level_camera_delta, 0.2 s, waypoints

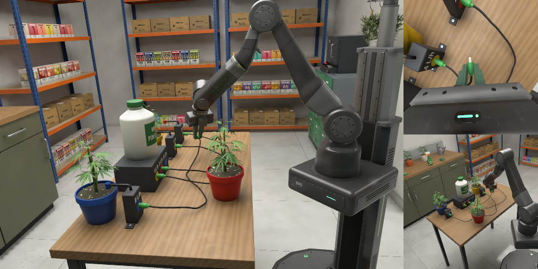R -41 428 1254, -14 94 32, 91 0 40, 14. Base. Camera 513, -2 32 95, 100 5 0

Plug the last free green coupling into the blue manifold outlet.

R504500446500472500486 B500500500
